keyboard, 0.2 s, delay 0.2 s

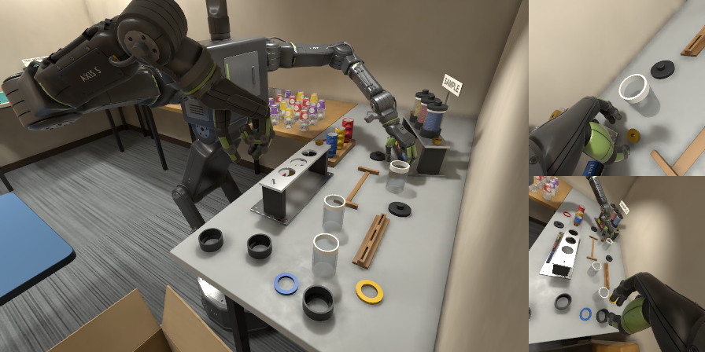R -45 210 419, -1 100 0, 89 0 46, 18, tips 15 30 124, 24 63 125, 6 63 125, -10 40 66, -21 39 60. L 462 507 877, 1 100 0, -63 1 78, 47, tips 15 -16 125, 24 -78 125, 6 -78 125, -10 -40 66, -21 -39 60. Base. Camera 573, -3 53 85, 100 6 0

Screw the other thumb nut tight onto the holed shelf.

R> x1 L> a1 f17 s1 x1
